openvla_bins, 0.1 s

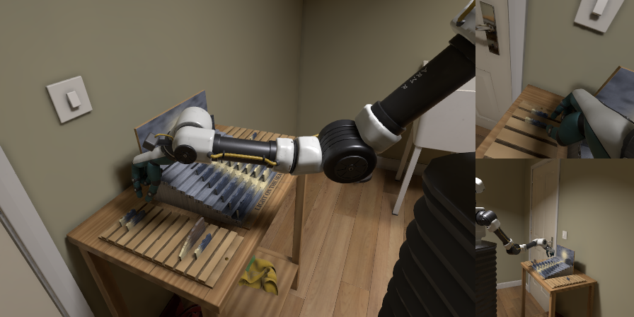R -228 88 700, -19 94 28, -85 -30 43, 5, tips 15 33 124, 15 61 126, 6 44 74, -10 41 66, -22 39 59. Base. Camera 1354, -6 -85 -52

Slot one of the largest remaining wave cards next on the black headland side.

125 136 129 128 131 128 13 128 128 128 128 128 128 128 128 128 128 128 128 128 128 128 128 128 128
